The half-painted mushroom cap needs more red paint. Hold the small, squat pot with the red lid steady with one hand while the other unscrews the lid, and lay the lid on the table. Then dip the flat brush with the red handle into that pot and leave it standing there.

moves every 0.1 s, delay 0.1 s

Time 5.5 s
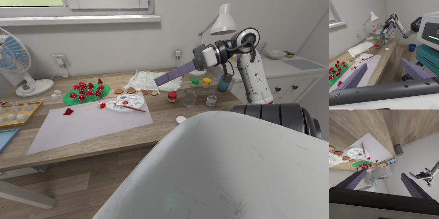C544 R496555343411545498482459411128e588585311 L413546277569545556564498423128e393555181

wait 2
R499500500499500500500
R496501500497500500500
R494502500496500500500e495501505
R492502501494500500500e491503508
R490503501492500499500e491502510
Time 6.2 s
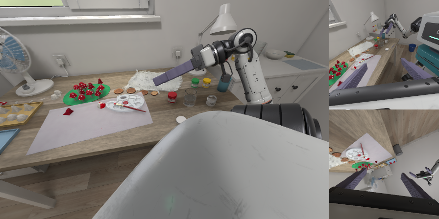C544 R494556343411545496482455413128e586585313 L413546277569545556564498423128e393555181

R488504501491500499500e490500511
R486504501490499498500e489500513
R484505500489500497500e487499514
R482506500488500496500e486499515
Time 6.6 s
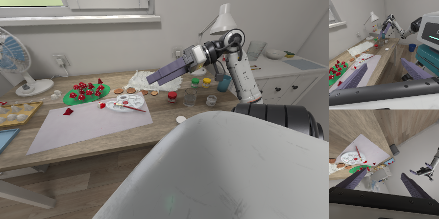C544 R488558343412546488481443420128e581585319 L413545277569545556564498423128e393555181

R481506500487500495500e485498516
R480507500486501494500e484497517
R479509500486502493500e484495517
R479510500486503491500e483493517
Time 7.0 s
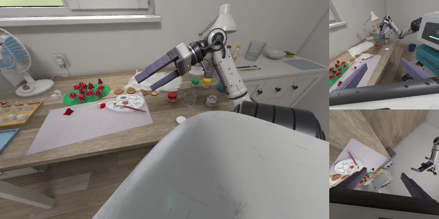C544 R479561343416549479475429434128e574583327 L413546277569545556564498423128e393555181

R480510501486503489500e483491518
R481512502486504488500e483489518
R482514503487506486500e484488517
R484514504488508485500e485485516
